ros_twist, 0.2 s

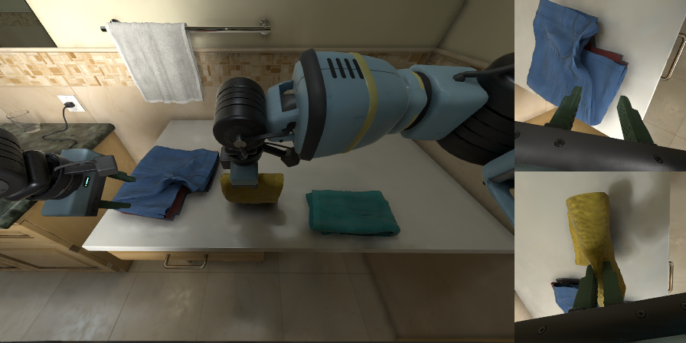R 493 24 949, 32 1 -95, -95 0 -32, 9. L 451 300 947, 48 -8 -88, -88 0 -48, 49. Base. Head 0 46. Camera 212 0 1259, 70 0 -72, 0 -100 0

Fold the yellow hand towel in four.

right_twist: {linear: {x: -0.023, y: -0.001, z: -0.016}, angular: {x: 0.00, y: 0.00, z: 0.00}}
right_gripper: {position: 0.004}
left_twist: {linear: {x: 0.000, y: 0.000, z: 0.000}, angular: {x: 0.00, y: 0.00, z: 0.00}}
left_gripper: {position: 0.049}
cmd_vel: {linear: {x: 0.000, y: 0.000}, angular: {z: 0.00}}
head: {pan: 0.00, tilt: 0.00}
